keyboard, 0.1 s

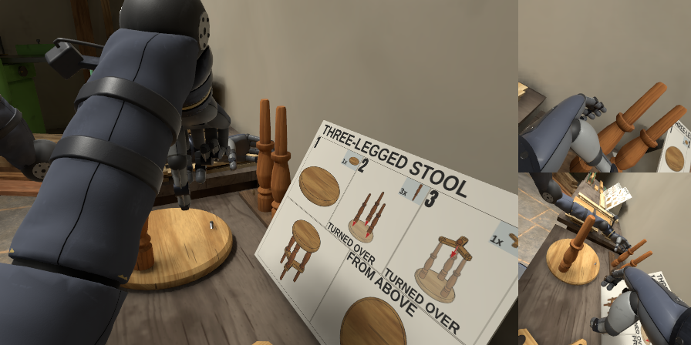R -95 195 444, 0 100 0, -1 0 100, 60, tips 15 9 124, 24 84 126, 6 84 125, -10 40 66, -22 39 60. L -4 292 843, 67 12 -73, -74 13 -66, 96, tips 11 30 114, 21 -90 126, 4 -91 126, -12 -91 122, -27 -90 109. Base. Camera 437, -1 37 93, 100 2 0

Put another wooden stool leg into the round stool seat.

R> x1 L> d14 f2 s14 x1
